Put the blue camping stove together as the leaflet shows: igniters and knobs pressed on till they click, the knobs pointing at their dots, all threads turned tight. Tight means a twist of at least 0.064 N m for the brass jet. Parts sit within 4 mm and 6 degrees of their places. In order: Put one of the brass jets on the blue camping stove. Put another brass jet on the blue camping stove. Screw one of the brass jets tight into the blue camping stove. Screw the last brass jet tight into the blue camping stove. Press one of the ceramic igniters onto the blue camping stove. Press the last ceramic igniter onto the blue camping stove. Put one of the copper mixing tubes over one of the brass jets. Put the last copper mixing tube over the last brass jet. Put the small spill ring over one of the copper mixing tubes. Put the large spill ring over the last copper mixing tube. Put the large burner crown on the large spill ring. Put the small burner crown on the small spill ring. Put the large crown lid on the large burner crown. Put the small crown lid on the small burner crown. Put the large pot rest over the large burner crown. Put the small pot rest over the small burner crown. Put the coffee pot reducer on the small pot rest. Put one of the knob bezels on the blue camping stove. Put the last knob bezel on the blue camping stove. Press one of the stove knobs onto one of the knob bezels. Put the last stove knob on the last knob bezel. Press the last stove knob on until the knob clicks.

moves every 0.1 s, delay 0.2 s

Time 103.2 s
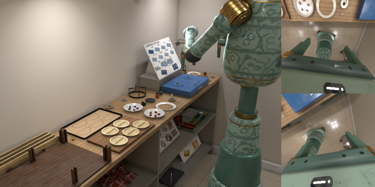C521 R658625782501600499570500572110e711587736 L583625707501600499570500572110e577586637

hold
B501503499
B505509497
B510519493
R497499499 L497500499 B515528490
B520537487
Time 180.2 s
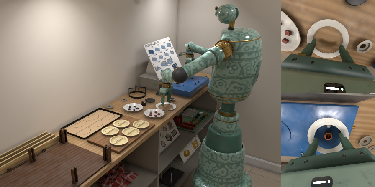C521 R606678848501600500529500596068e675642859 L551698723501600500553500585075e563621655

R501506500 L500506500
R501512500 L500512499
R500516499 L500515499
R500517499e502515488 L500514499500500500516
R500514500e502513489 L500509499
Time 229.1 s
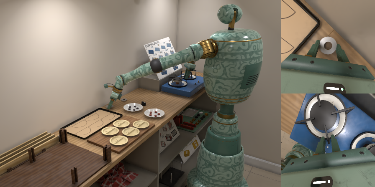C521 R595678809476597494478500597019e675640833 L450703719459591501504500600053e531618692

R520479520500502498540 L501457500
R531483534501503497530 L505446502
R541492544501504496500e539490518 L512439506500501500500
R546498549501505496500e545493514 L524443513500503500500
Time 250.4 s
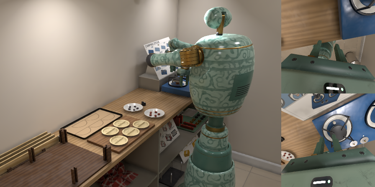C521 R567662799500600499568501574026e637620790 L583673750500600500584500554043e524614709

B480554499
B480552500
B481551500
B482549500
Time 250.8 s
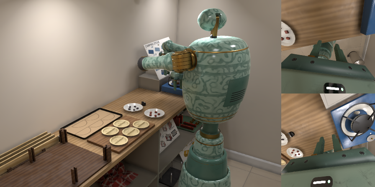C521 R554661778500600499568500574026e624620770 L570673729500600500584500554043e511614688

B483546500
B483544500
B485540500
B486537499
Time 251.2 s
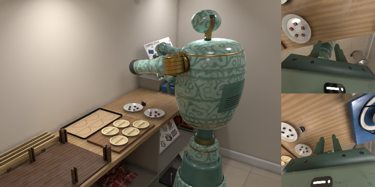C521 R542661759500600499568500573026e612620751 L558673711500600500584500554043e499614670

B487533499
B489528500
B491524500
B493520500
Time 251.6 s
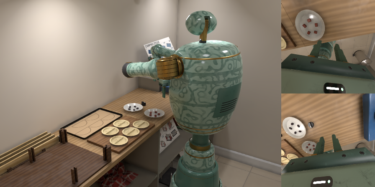C521 R533661745500600499568500573026e603620737 L549673697500600500584500554043e490614656

B494515500
B496510500
B498505500
hold
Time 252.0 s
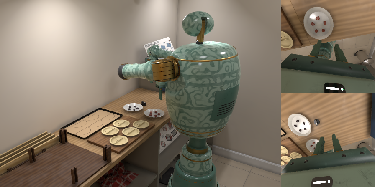C521 R528661737500600499568500573026e598620729 L544673689500600500584500554043e485614648

hold
R492500498 L491500496501496501500
R481500495 L480499490502492501500
R467504492 L466499484502487501500
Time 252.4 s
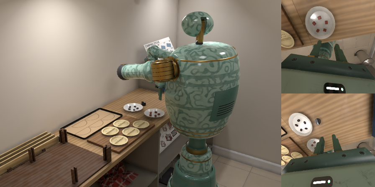C521 R527661736500600499568501573026e597620728 L544673688500600500584500554043e484614647

R460511491 L456500479503482502500
R470524493501500500500 L446500475504478504500e465494459
R484536496 L440499472504475505500e464493451
R495543498 L437499470503474505500e468492447
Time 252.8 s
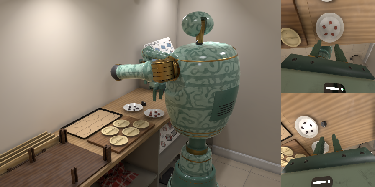C521 R516664734501600499568501573026e586619721 L531673682498600503574500568043e474612637

R499542499 L436499471502474505500e473491446
R500541500 L435500470502474506500
R500540500 L435500469502473506500
R500532500 L435499469501473506500
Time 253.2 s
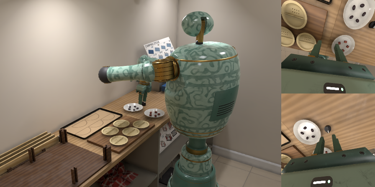C521 R512680733501600499568500573026e581624715 L506673670489599506545500590043e461609616

R501522499 L436499469500474507500
R501511500 L436499469500474507500
L436499468500474507500
L437499468499474506500
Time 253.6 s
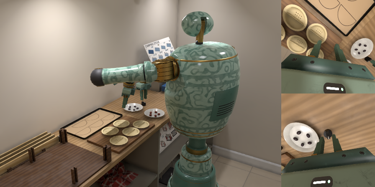C521 R512693733501600500568500573026e579628711 L479673657479598501508500600043e456605594

L436499468498473506500
L437499469498474506500
L436499468497474506500
L437499467497474506500
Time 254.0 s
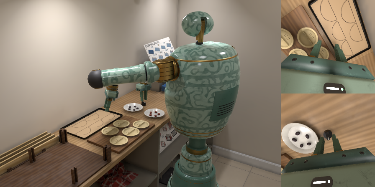C521 R512694733501600500568500573026e579628710 L452673643472596491470501595043e456602579

L437499467496474506500
L438499468496474505500
L439501469496474505500
L442511470495475504500
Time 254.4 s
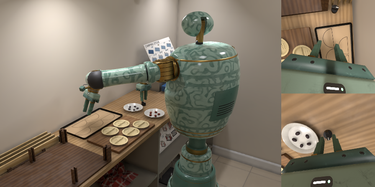C521 R512694733500600500568500573026e579628710 L426673629471593475436501577043e457601575

L447524473495478504500
R500500500 L464536482497485503500
L479542490498492502500
L491536497499497501500
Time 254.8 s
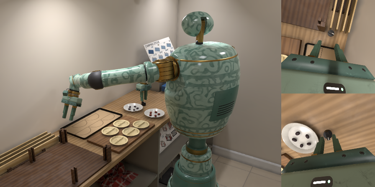C521 R512694733500600500568500573026e579628710 L402678616479589460413502550043e456605584

L498525501
L501514502
hold
L500500501
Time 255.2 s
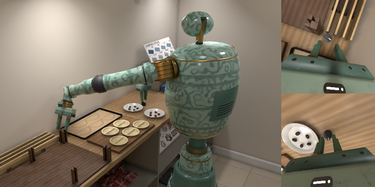C521 R512695733500600500568500573026e579628710 L396692612481588456409502542043e458614595

hold
hold
hold
hold
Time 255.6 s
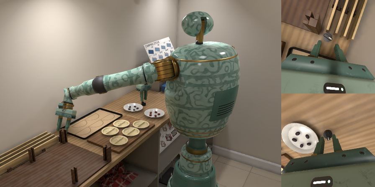C521 R512695733500600500568500573026e579628710 L396694613481588457409501543043e458615595

R500505499 L500504494501500501500
R500511499500499500500 L499508489
R501513499 L497512487
R501511500 L497513490
R501508500 L498513493
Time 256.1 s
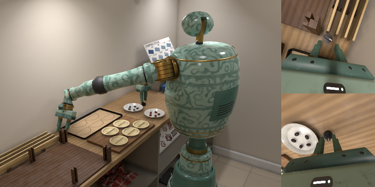C521 R512697733501600500568500574026e578629709 L396695611480588457409500543043e458615593

R500505500500500500474 L498511494
L498508495
L499504497
L500502499
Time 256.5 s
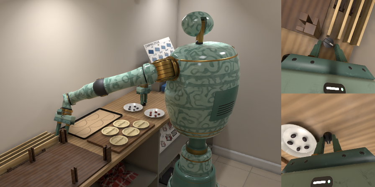C521 R512701733501600500567500574011e577629708 L395701607480588457410500543043e459619595

hold
hold
L500499500500500500480
hold
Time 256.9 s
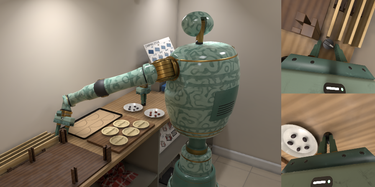C521 R512701733501600500567500574010e577629707 L394702607480588457410500543043e460620596

hold
hold
hold
hold
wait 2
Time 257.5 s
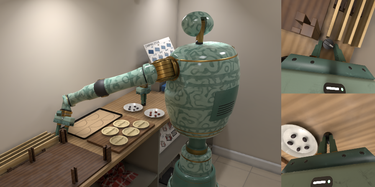C521 R512701733501600500567500574010e577629707 L394702607480588457410500543034e460620596

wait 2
R500491499 L502492502
R500481499 L504482505e494484489
R501467500 L505467506
R502457500 L506455506
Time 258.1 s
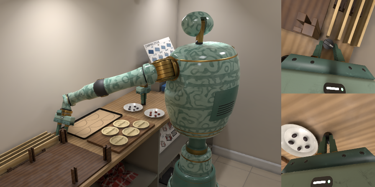C521 R511698732501600500567500574010e577629708 L395700607480588457410500543034e459619595

R501445500 L504443504
R501439499 L501441500500503499500
R501439499500498500500 L496458496500514499500
R500446499499494500500 L493481494499524500500
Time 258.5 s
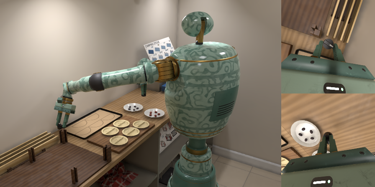C521 R512679733500600500567500574010e581626714 L396681610479588458410500543034e456608587

R500465500499485499500 L493495494499524501500
R500487500500477499500 L495499496500517500500
R500499500500477500500 L497500498500509500500
R500500500500483500500 L499499500
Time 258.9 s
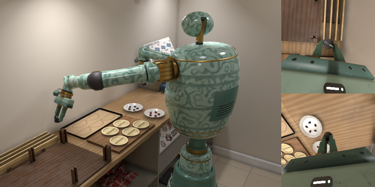C521 R512661732500600499556500583010e581618718 L394673608468588465426500567034e457603576

R500500500500492500500
hold
hold
R501499499
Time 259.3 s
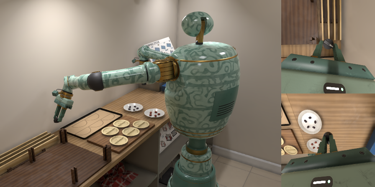C521 R511661733501600499538500593010e581618718 L393673608467588466429500571034e457603574

hold
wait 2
B500497501
B501491502
B503483504
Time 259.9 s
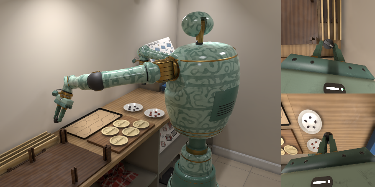C521 R511661732500600499538500593010e581618718 L393673608467588466429500571034e457603574

B504475505
B505468507
B506462508
B507456510
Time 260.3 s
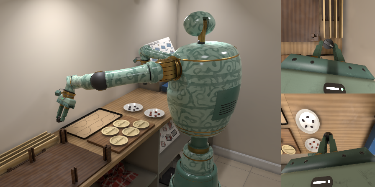C521 R515661736501600499537500593010e584618722 L397673610467588466429500570034e462603577

B507451511
B508445513
B509440514
B510437514
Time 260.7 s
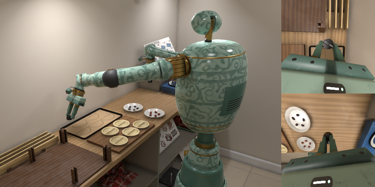C521 R524661747501600499534500594010e594618735 L410673618468588465427500568034e475603586

B511433515
B512429516
R501500501 B512428516
B511427516
